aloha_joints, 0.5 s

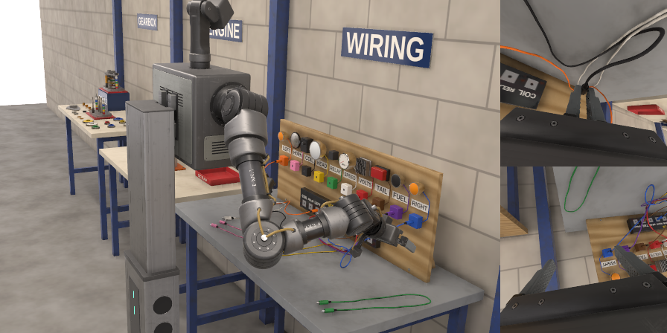R joints -18 37 33 115 -58 -20 52, 448 -474 232, 80 22 -57, -26 96 0, 110. L joints 29 48 -63 100 -20 -70 111, 529 382 92, 55 33 -77, -50 87 1, 12. Torso joints 935. Base. Camera -626 -1584 865, 46 85 -27, 88 -47 3
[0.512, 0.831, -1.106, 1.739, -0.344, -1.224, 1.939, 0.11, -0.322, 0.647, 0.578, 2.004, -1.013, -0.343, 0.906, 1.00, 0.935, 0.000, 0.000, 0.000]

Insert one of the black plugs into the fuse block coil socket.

[0.651, 0.794, -1.293, 1.600, -0.229, -0.891, 1.644, 0.00, -0.322, 0.645, 0.576, 2.001, -1.011, -0.342, 0.901, 1.00, 0.937, 0.000, 0.000, 0.000]
